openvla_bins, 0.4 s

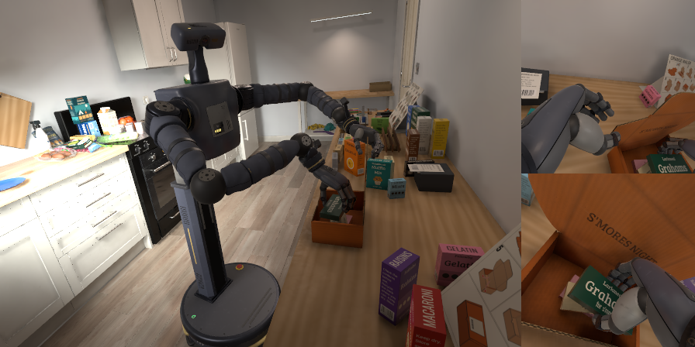R 240 97 902, 9 93 36, 88 9 -46, 56, tips 15 12 125, 21 83 126, 4 82 126, -13 82 122, -28 79 109. L 375 -78 1004, -23 82 -53, -94 -4 35, 27, tips 15 -26 125, 21 -68 125, 4 -68 125, -13 -68 121, -27 -70 109. Base. Camera 1401, -10 -92 -38

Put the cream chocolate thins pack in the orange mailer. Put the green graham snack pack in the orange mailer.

135 160 139 128 128 128 109 129 127 128 128 128 128 128 128 128 128 128 128 128 128 128 128 128 128 128 128 128 71 128 128 128 128 128 128 128 128 128 128 128 128 128 128 128 128 128 128
